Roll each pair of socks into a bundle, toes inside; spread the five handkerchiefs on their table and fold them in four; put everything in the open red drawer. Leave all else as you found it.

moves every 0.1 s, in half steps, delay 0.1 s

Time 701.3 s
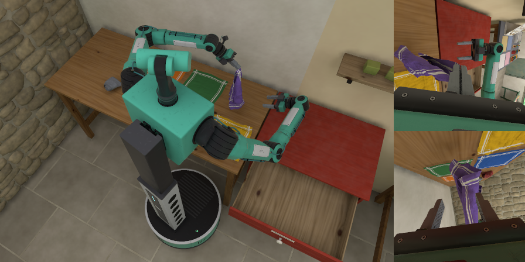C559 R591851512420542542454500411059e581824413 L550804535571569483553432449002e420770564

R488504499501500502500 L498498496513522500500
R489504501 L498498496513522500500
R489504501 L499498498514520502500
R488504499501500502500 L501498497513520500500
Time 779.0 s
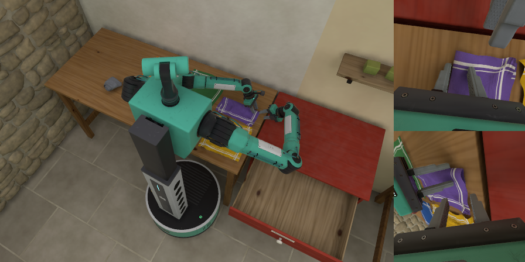C559 R593887513439570537560571463040e604832403 L584899528536591478448500414031e472834539

R496496500 L494502496500500500493
L493500495
R497498499 L495498494500500500493
L495498496
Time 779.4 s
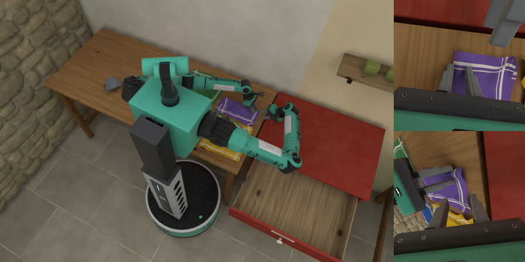C559 R593887513439571537560571463040e604832403 L583900527536591478448500414021e471835538

L495500496500500500496
L495500494
L493500495500500500496
L493500495
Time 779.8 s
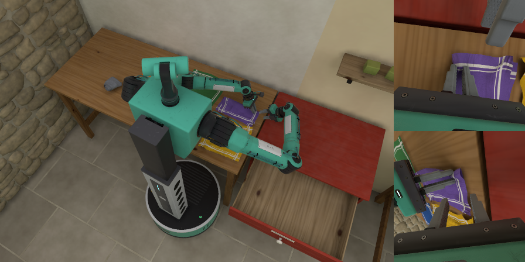C559 R593887513439570537560571463040e604832403 L583900526536591478448500414005e471835539

L495500494500500500495
L495500494
L495500496e505494502
hold
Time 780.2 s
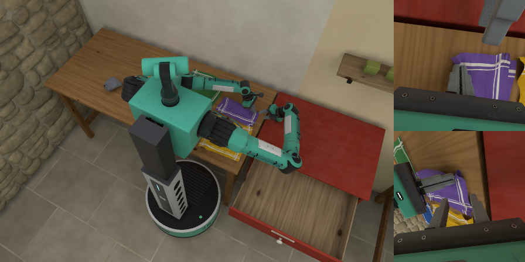C559 R593887513439570537560571463040e604832403 L582900525537590478449500414002e470835539

L496498497
L495488498
L495476498
L495470498
